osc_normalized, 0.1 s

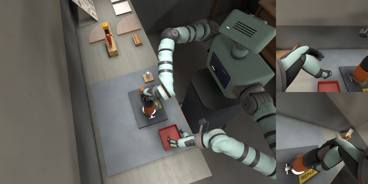R 529 28 1046, 0 0 -100, 61 -79 0, 53, tips 13 7 104, 18 72 105, 4 72 106. L 470 266 1090, 24 -67 -71, -94 -34 0, 46, tips 13 -10 104, 18 -69 105, 4 -69 105. Base. Camera 617 421 1894, -4 -47 -88, -96 25 -9

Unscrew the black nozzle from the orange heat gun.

[-0.004, -0.001, 0.002, -0.001, 0.001, 0.014, -0.12, 0.002, 0.035, 0.001, 0.000, -0.030, 0.000, 0.000, -0.030, 0.000, 0.000, 0.000, 0.000, 0.000, 0.000, 0.000, -0.14, 0.000, 0.000, 0.000, 0.000, 0.000, 0.000, 0.000, 0.000, 0.000, 0.000, 0.000, 0.000]
